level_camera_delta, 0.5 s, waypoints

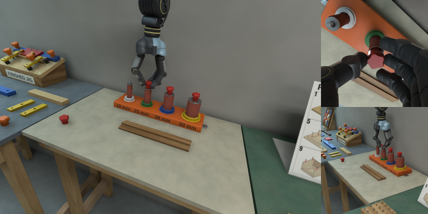R -24 242 641, 0 100 0, 97 0 26, 24, tips 0 -22 175, 30 16 176, 0 24 179, -30 15 176. Camera 384, 6 49 87, 99 -12 0

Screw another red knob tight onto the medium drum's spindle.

R499498501500527499503t500499500i500502500m500502500r500502500
